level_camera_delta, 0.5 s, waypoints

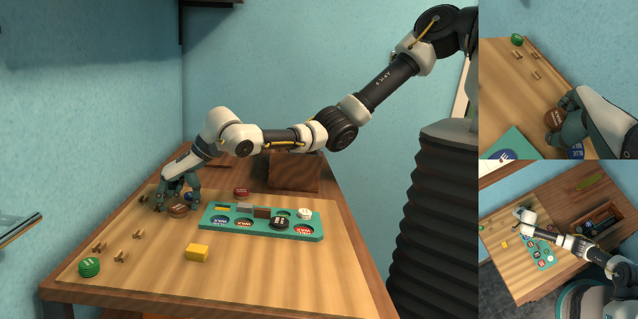R -130 362 702, 0 100 0, -99 1 -12, 39, tips 15 10 124, 15 84 126, 6 44 74, -10 40 66, -21 39 59. Base. Camera 395, 2 32 95, 100 -5 0

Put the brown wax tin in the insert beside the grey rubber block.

R500503500500500500501t500500500i500500500m500500500r500500500l500500500 B500500500
